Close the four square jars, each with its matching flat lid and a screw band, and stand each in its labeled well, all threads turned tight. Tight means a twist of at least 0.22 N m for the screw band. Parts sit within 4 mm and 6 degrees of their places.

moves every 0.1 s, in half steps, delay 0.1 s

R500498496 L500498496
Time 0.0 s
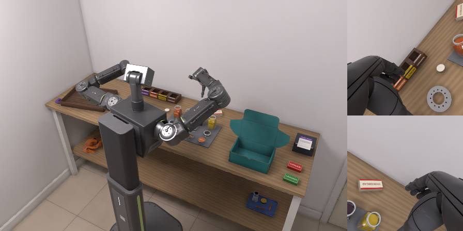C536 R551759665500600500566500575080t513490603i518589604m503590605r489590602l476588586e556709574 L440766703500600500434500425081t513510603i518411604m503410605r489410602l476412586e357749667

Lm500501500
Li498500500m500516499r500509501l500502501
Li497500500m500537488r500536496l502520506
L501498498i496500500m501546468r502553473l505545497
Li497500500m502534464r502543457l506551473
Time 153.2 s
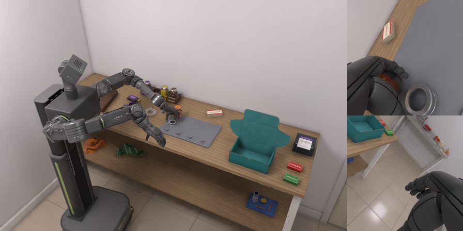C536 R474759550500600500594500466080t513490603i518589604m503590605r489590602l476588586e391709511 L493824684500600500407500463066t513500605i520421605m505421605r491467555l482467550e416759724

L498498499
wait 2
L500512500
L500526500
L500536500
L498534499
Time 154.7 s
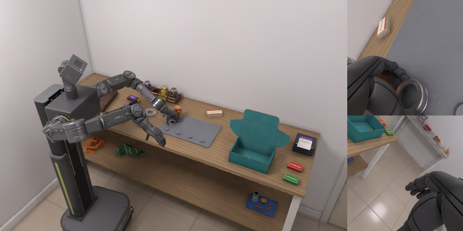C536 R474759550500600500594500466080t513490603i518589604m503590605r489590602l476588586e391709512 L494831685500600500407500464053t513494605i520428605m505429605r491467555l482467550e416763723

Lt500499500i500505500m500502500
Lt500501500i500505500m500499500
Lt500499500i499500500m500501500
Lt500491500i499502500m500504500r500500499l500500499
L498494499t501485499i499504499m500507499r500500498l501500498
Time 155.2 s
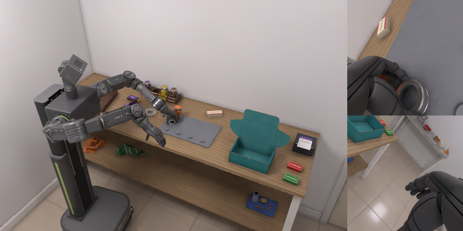C536 R474759550500600500594500466080t513490603i518589604m503590605r489590602l476588586e391709512 L494832685500600500407500464050t513495605i520432606m505431605r491467555l482467550e416763723

L498476499t501483498i500507499m500508498r500500497
L497450501l501500498
L497412501t500484498i500509499m500509498r500500498l501500498
L499382502500496500500r500500498
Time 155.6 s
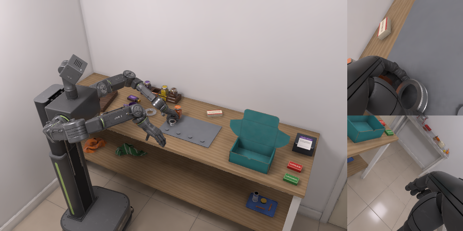C536 R474759550500600500594500466080t513490603i518589604m503590605r489590602l476588586e391709512 L494829685500600500407500463047t513492604i520432605m505432605r492467553l483467548e416762723

L506364516500484500500r500500498l500500498
L512364529500472500500
L513398531500468500500r500500498l500500498
L512438529500468500500
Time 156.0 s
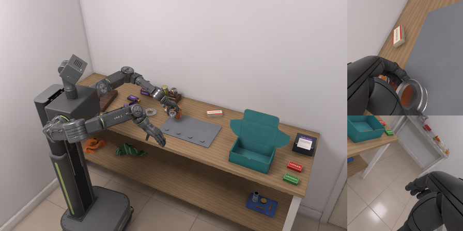C536 R474759550500600500594500466080t513490603i518589604m503590605r489590602l476588586e391709511 L495810687500600500409500458047t513492604i521433605m505432605r492467551l482467546e415755725

L510472522500472500500e516502492
L508486516500474500500t501484498r500499499l500499499e519494491
L509490515500476500500e521482491
Re502502501 L507492514500476500500e522470490
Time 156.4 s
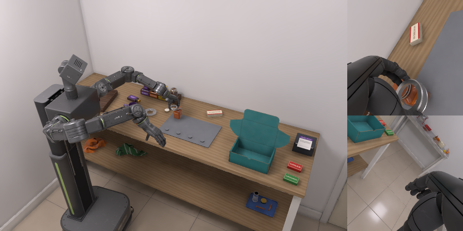C536 R474759550500600500594500466080t513490603i518589604m503590605r489590602l476588586e391709512 L497803691500600500416500445047t513492604i521433605m505432605r492467549l482467544e417754724

Re504504502 L506492516502476501500e522462490
Re502504501 L507494518501472498500r500499499l500499499e523456486
Re502502501 L509494525503468499500e527448483
L511494531501462498500e529446478
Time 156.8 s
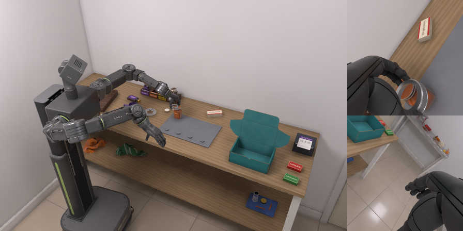C536 R474759550500600500594500466080t513490603i518589604m503590605r489590602l476588586e391709511 L499802693500600500425499433047t513492604i521433605m505432605r492466548l482466544e420749723

L512492533502460501500e530444476
L513492536502458501500t502484498r499499499e534448471
L518492540502456501500e535456469
L519494543503458499500e536462467
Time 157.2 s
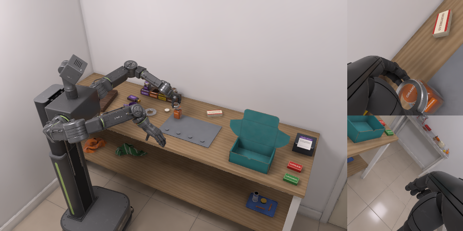C536 R474759550500600500594500466080t513490603i518589604m503590605r489590602l476588586e391709511 L501802697500600500440500420047t513492604i521433605m505432605r492465547l482465543e424741719

L514496534501468498500
L507496520
hold
hold
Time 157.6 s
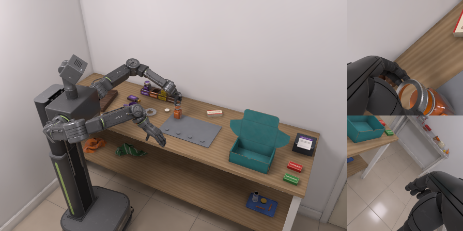C536 R474759550500600500594500466080t513490603i518589604m503590605r489590602l476588586e391709511 L504802703500600500456500410047t514492604i521433605m505432605r491464547l482465543e428737716

hold
hold
L498516499
L498532499
L496542498
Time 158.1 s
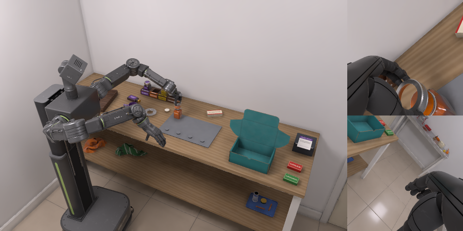C536 R474759550500600500594500466080t513490603i518589604m503590605r489590602l476588586e391709511 L504802703500600500457500410047t514492604i521433605m505432605r491464547l482465543e428736716

L496540498
L496530498
L496522498e509514495
L496514498
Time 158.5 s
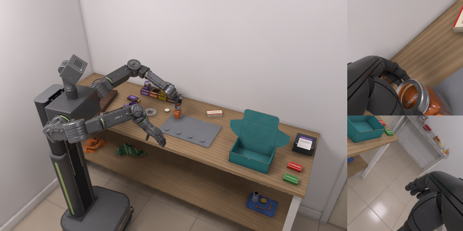C536 R474759550500600500594500466080t513490603i518589604m503590605r489590602l476588586e391709511 L504808703500600500457500410047t514492604i521433605m505432605r491464547l482465543e429738715

L496510498500502500500
L496506498500516500500t500484498e492518510
L496504498500536500500
L496504498500562500500e455534540
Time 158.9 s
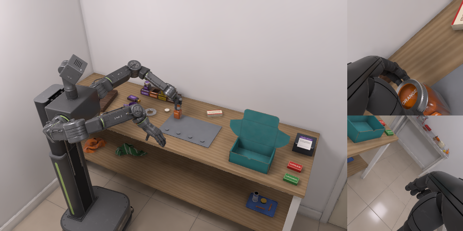C536 R474759550500600500594500466080t513490603i518589604m503590605r489590602l476588586e391709511 L504810703500600500456500410047t514492604i521433605m505432605r491464547l482465543e429740715

L498504499500586500500
L497502501500600500500
L497502501500608500500
L496502500500612500500
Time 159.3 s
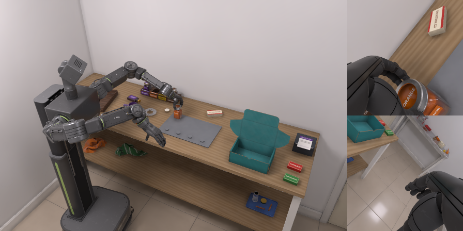C536 R474759550500600500594500466080t513490603i518589604m503590605r489590602l476588586e391709512 L504810703500600500426500433047t514492604i521433605m505432605r491464547l482465543e421745721

L496502498501610498500
L496502498499600497500
L497502501500582496500
L497502501499556497500
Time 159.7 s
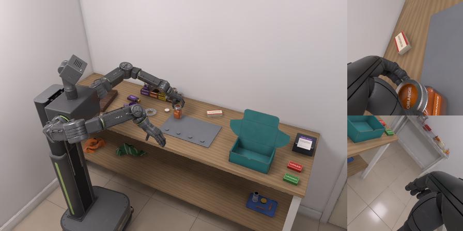C536 R474759550500600500594500466080t513490603i518589604m503590605r489590602l476588586e391709512 L504810703499600500401499484047t514492604i521433605m505432605r491464547l482465543e413748726

hold
Lt498484499
hold
hold
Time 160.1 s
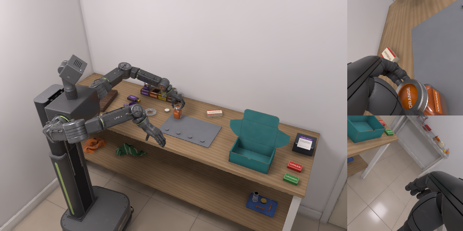C536 R474759550500600500594500466080t513490603i518589604m503590605r489590602l476588586e391709512 L504810703500600500400500508047t514492604i521433605m505432605r491464547l482465543e411749727

hold
L497482503
L495458507
L489426517
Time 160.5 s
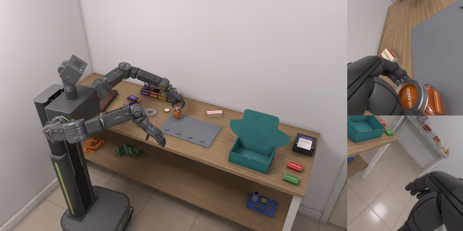C536 R474759550500600500594500466080t513490603i518589604m503590605r489590602l476588586e391709512 L504810703500600500400500509047t513492605i521433605m505432605r491464547l482465543e411749727

L479398530
L466384549t502483498i499507499
L456380568
L448390587
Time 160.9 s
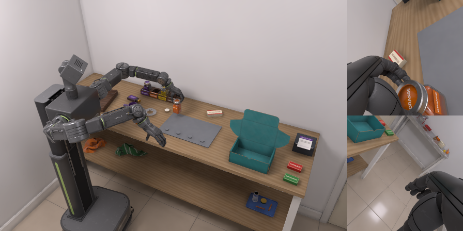C536 R474759550500600500594500466080t513490603i518589604m503590605r489590602l476588586e391709511 L502798707500600500400500508047t512492605i521433605m505432605r491464547l482465543e406750729

L440404601500498500500
L436418610
L431430616
L430440620
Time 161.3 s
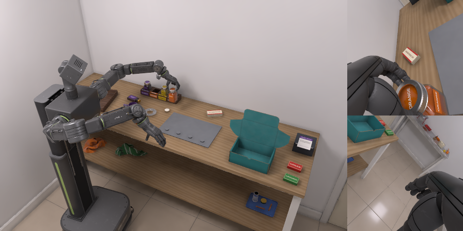C536 R474759550500600500594500466080t513490603i518589604m503590605r489590602l476588586e391709511 L494783722501600500400501508047t512492605i520433605m505432605r491464547l482465543e398753732

L428448624e460500507
L427458628e462484508
L426466629502498501500e462472508
L423474630e466466508
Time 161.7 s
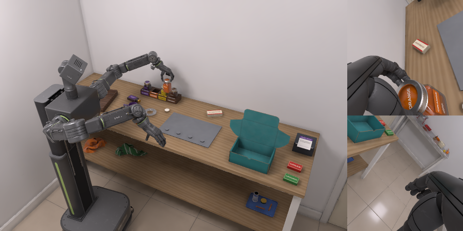C536 R474759550500600500594500466080t513490603i518589604m503590605r489590602l476588586e391709511 L485775738501600499400501508047t512492605i520433605m505432605r491464547l482465543e391754733

L424480629e474462506
Re503498503 L424492629502498501500e480458502
Re502498505 L427506628e488458502
L432530621e502476501
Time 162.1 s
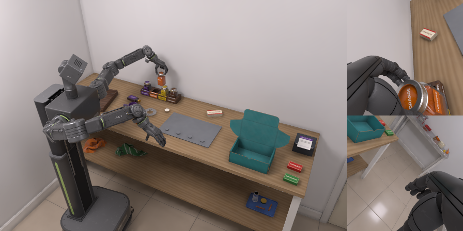C536 R474759550500600500594500466080t513490603i518589604m503590605r489590602l476588586e391709511 L473772761500600499400500507047t512492605i520433605m505432605r491464547l482465543e386749734

L436556610e510496498
L450588583501498498500e511510500
Re503502503 L466612555e507524499
L479610528
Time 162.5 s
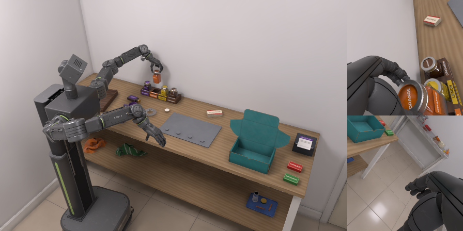C536 R474759550500600500594500466080t513490603i518589604m503590605r489590602l476588586e391709512 L464780779500600499400500507047t512492605i520433605m505432605r491464547l482465543e386746734

L488592512502498501500
L492558503t502484498
hold
hold
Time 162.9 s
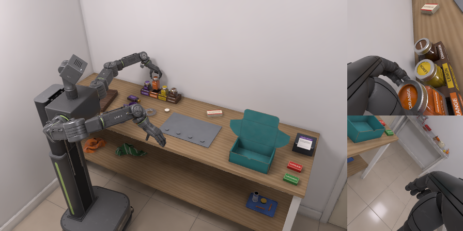C536 R474759550500600500594500466080t513490603i518589604m503590605r489590602l476588586e391709512 L461796783500600500400500506047t513492605i520433605m505432605r491464547l482465543e386750734

hold
hold
hold
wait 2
L497496497
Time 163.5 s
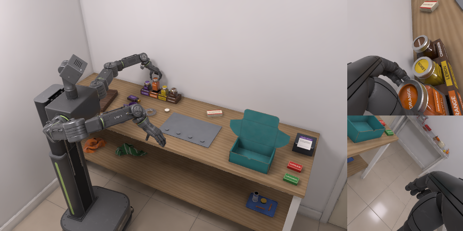C536 R474759550500600500594500466080t513490603i518589604m503590605r489590602l476588586e391709512 L461797783500600500400500505047t514492605i520433605m505432605r491464547l482465543e386750734

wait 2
L496502498
L495508502
L495512502
L496512500
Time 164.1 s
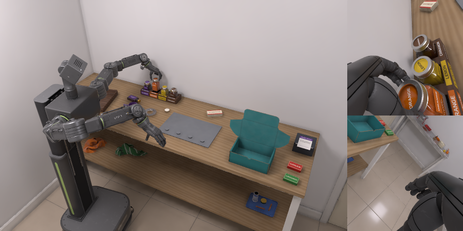C536 R474759550500600500594500466080t513490603i518589604m503590605r489590602l476588586e391709512 L461798783500600500400500505047t514492605i520433605m505432605r491464547l482465543e386751734

L496514498
L494518498
L497524497
L497530497
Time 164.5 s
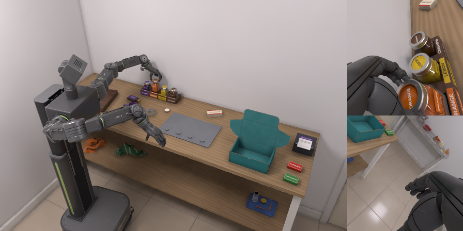C536 R474759550500600500594500466080t513490603i518589604m503590605r489590602l476588586e391709512 L461801783500600500400500505047t514492605i520433605m505432605r491464547l482465543e387751734

L497532497
L497532497
L497526497
L497520497
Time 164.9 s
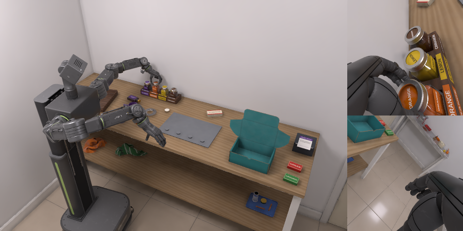C536 R474759550500600500594500466080t513490603i518589604m503590605r489590602l476588586e391709512 L461807783500600500400500505047t514492605i520433605m505432605r491464547l482465543e387753734

L496512498
L496506498
hold
Lt499484498
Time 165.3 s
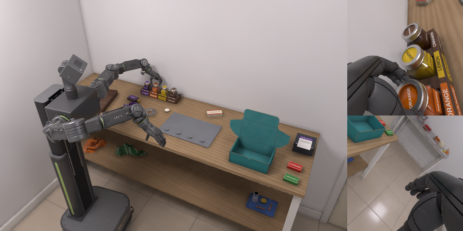C536 R474759550500600500594500466080t513490603i518589604m503590605r489590602l476588586e391709512 L461809783500600500400500505047t514492605i520433605m505432605r491464547l482465543e388754734

hold
hold
L496498498500510500500t500478497i499510499m500511498
L497500497500520500500t501476496i499511499m500512497
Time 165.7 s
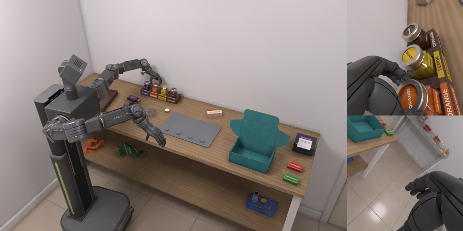C536 R474759550500600500594500466080t513490603i518589604m503590605r489590602l476588586e391709512 L461809783500600500400500505047t513492604i520433605m505432605r491464547l482465543e388754734

L497500497500532500500
L497500497500536500500t500482498i499509499m500509498
L496498498500524500500t500494500i499503500m500503500
L497498501500506500500t500501500i500499500m500499500
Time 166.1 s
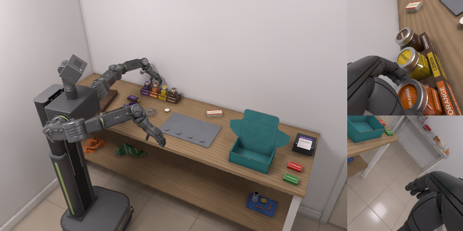C536 R474759550500600500594500466080t513490603i518589604m503590605r489590602l476588586e391709512 L461809783500600500402500521047t513492604i520433605m506432605r491464547l482465543e393755733

L496498500500484500500t500501500i500499500m500499500
L496498500500464500500t500502500i500498500m500498500
L494498500502428501500t500502500i500498500m500498500
L496494500502394501500t500504500i500494500m500494500r500501501l500500501
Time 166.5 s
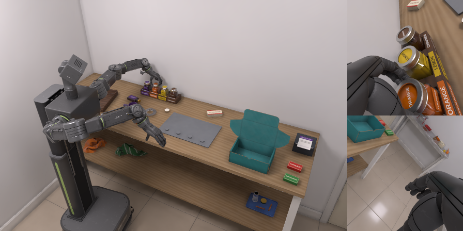C536 R474759550500600500594500466080t513490603i518589604m503590605r489590602l476588586e391709512 L461810783499600499401499512052t513494605i521430605m506430605r491464547l482465543e393755733

L496490498503376499500t500502500i499494500m500495500r501502503l501502502
L499488497502374494500i499495500m500497500r500501505l501502504
L500492494503376493500t499500500i500499500l500501503
L503496493502374494500i500501500r500500502
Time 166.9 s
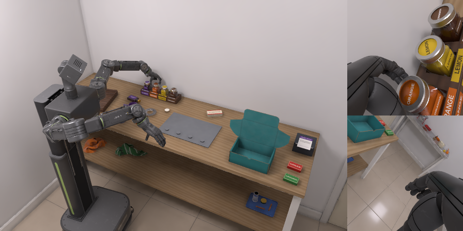C536 R474759550500600500594500466080t513490603i518589604m503590605r489590602l476588586e391709512 L460809784498600500413498451060t513497605i520423605m506425605r492466551l482467546e380746735

L502498494502368496500r500500502l500500501e545470495
L501498498503358497500l501500501
L497496501505348498500r500500502l501500501
L495494502505342498500r500500502l500500501
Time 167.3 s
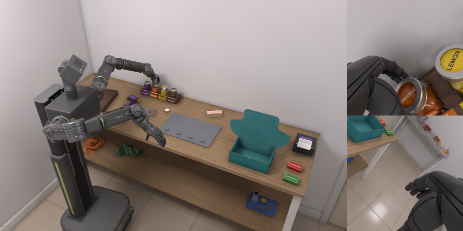C536 R474759550500600500594500466080t513490603i518589604m503590605r489590602l476588586e391709512 L461810783499600498465498407060t512497605i520425605m506425605r492466553l482467548e385739734

L496494500504346500500l500500501
Re500500500 L494494498504380500500l500500501e601534475
Re500500500 L496496494502420501500r500500501l500500501e579516477
Re500500500 L493498495502452501500l500500501e555500482
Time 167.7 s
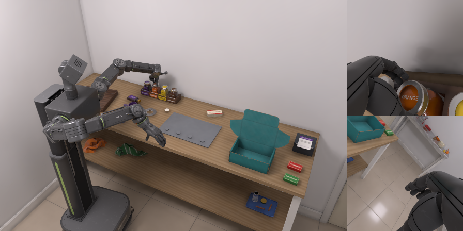C536 R474759550500600500594500466080t513490603i518589604m503590605r489590602l476588586e391709512 L461809783501600500538500407059t512497605i520425605m506425605r492466555l482467549e400744731

Re502502501 L493500497499468502500e544494484
Re502502501 L492500499499474502500e539494484
L494500500500476500500e537496485
L497502497500478500500t500496500i500504500m500505500e533496484
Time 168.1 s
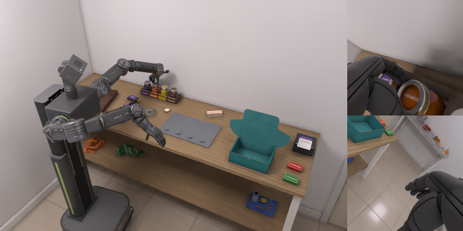C536 R474759550500600500594500466080t513490603i518589604m503590605r489590602l476588586e390709512 L460809783500600500555500416059t512497605i520425605m506425605r492466555l482467550e408743729

L497502497500480500500t500495500i500505500e535498484
L498500495500484500500i500505500m500505500
Lt500499500i500501500m499500500
L498498495500502500500t501493500i500502500m500503500r500500499
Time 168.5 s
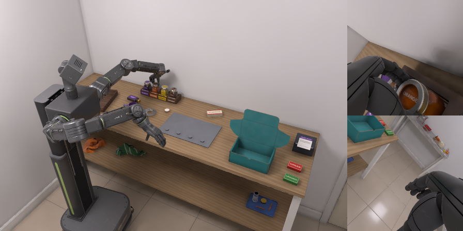C536 R474759550500600500594500466080t513490603i518589604m503590605r489590602l476588586e391709512 L461809783500600500563501423051t512493605i520430605m506430605r492466555l482467550e413742726

L497498497500522500500t501484499i499506500m500507499r500500497l501500498e496466498
L497498497500542500500t502478497i499511499m500511498
L496498500500572500500t501481497i499510499
L493498501500598500500i499512499m500512498r500500498l501500498
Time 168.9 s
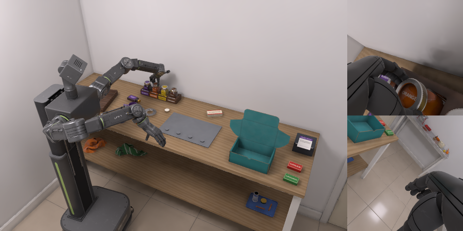C536 R474759550500600500594500466080t513490603i518589604m503590605r489590602l476588586e391709512 L461809783500600501553501415047t513489605i520430605m505430605r492466553l482467548e413738726

L491498501498618499500t501487498i500509499m500510498r500500498
L489498500498626499500t501490499i500507500m500508499r500500498l500500498
L491500501497630501500t501491499i500505500m500506499r500500498l500500498
L492498499500630500500t500492500i499504500m501505500r500500498
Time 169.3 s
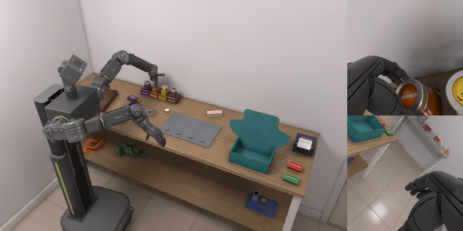C536 R474759550500600500594500466080t513490603i518589604m503590605r489590602l476588586e391709512 L461809783500600500495500400047t513491604i520431605m505431605r492466551l482467546e408724725

L496498500500620500500t500493500i499503500m501504500r500499498l500499499
L496496500501608498500t499494500
L497498501501598498500
L497500501501594498500t497492499i500505499m500505499r500499500
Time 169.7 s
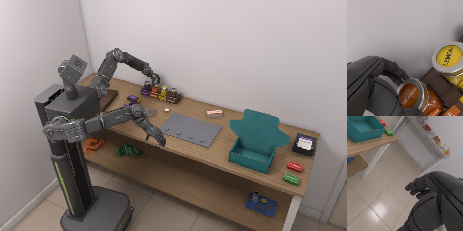C536 R474759550500600500594500466080t513490603i518589604m503590605r489590602l476588586e391709512 L461809783499600499437499423048t514491605i520430606m505430606r492465549l482466544e398722728

L499500497501594498500t497489499i500506500m500507499r500499499l500499499
L502502496500600500500t498488499
L503504493498612499500t498489499m500506499
L503504493498618499500t498491499m500505499r499499499
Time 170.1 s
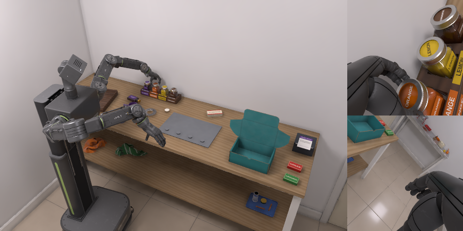C536 R474759550500600500594500466080t513490603i518589604m503590605r489590602l476588586e391709512 L460809784500600500410500456048t513491605i521431606m505431605r492465548l482465543e384736734

L503502493498612499500t497492499i499505499
L502498494499590497500t499496500i499503500m500503500
Lt501500500i500501500m500501500r501501500
L499494497501516498500t501501500i500499500m500500501
